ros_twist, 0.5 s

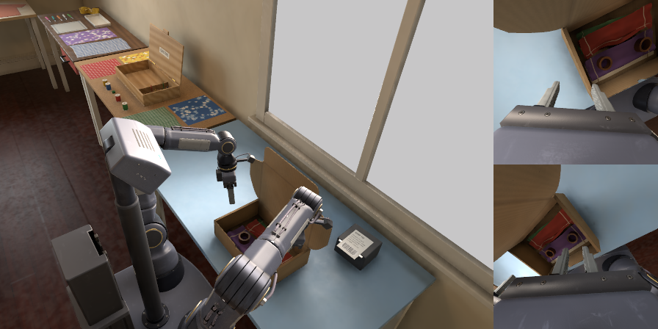R 371 -150 187, 0 21 -98, -58 -80 -17, 26. L 383 168 136, 1 -18 -98, -50 -85 15, 62. Base. Camera -166 -624 1070, 48 61 -63, 81 -59 3

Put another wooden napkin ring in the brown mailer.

right_twist: {linear: {x: 0.019, y: -0.048, z: 0.055}, angular: {x: 0.21, y: 0.09, z: -0.35}}
right_gripper: {position: 0.026}
left_twist: {linear: {x: 0.029, y: 0.072, z: 0.001}, angular: {x: -0.01, y: 0.15, z: 0.67}}
left_gripper: {position: 0.062}
cmd_vel: {linear: {x: 0.000, y: 0.000}, angular: {z: 0.000}}
